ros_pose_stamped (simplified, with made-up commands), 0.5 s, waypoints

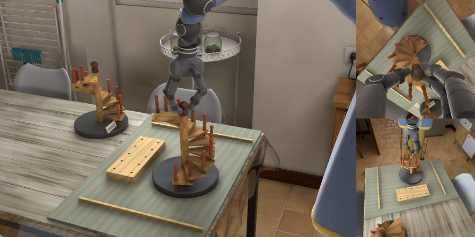R 692 -28 1047, 5 4 -100, 56 83 6, 24, tips 0 -23 176, 15 23 178, -15 22 178. Base. Camera -166 1087 1735, 55 -69 -46, -79 -61 -3
pose: {position: {x: 0.6920, y: -0.0282, z: 1.0472}, orientation: {x: 0.291, y: 0.956, z: 0.027, w: 0.019}}
gripper: {position: 0.0236}
thumb: {thumb_x: 0.0000, thumb_y: -0.0234, thumb_z: 0.1761}
index: {index_x: 0.0152, index_y: 0.0232, index_z: 0.1777}
middle: {middle_x: -0.0152, middle_y: 0.0224, middle_z: 0.1779}
base: {forward: 0.0000, left: 0.0000, turn_left: 0.000}

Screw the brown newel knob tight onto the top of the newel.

pose: {position: {x: 0.6958, y: -0.0278, z: 1.0468}, orientation: {x: -0.181, y: 0.983, z: 0.033, w: 0.003}}
gripper: {position: 0.0264}
thumb: {thumb_x: 0.0000, thumb_y: -0.0248, thumb_z: 0.1761}
index: {index_x: 0.0152, index_y: 0.0242, index_z: 0.1777}
middle: {middle_x: -0.0152, middle_y: 0.0237, middle_z: 0.1778}
base: {forward: 0.0000, left: 0.0001, turn_left: 0.000}
